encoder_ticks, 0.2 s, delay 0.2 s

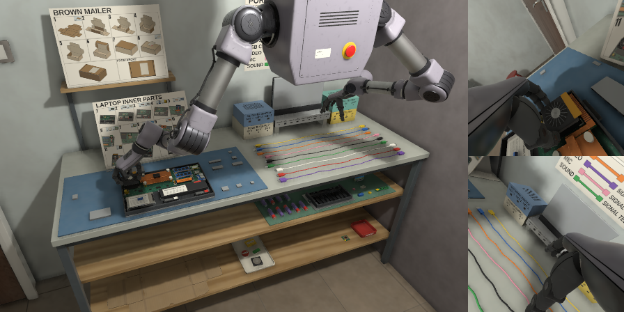R joints -37 43 125 26 -44 13, 320 -370 173, 0 0 -100, 97 25 0, 96, tips 15 -12 123, 26 105 124, 5 106 125, -16 106 122, -40 102 103. L joints -15 32 82 -5 -69 100, 293 596 60, 0 -2 -100, -1 -100 2, 53, tips 15 -12 124, 23 -80 125, 5 -80 125, -12 -42 56, -28 -39 51. Torso joints 628. Base. Camera -858 607 814, 80 -32 -52, -37 -93 0
1626,2542,3471,2341,1544,2198,96,15,-12,123,26,105,124,5,106,125,-16,106,122,-40,102,103,1875,2411,2976,1986,1263,3180,53,15,-12,124,23,-80,125,5,-80,125,-12,-42,56,-28,-39,51,628,0,0,2048

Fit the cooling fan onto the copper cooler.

1626,2542,3471,2341,1544,2199,96,15,-12,123,26,105,124,5,106,125,-16,106,122,-40,102,103,1886,2397,2944,1972,1286,3180,38,16,-27,122,23,-71,125,5,-72,123,-12,-42,56,-27,-39,51,628,0,0,2048
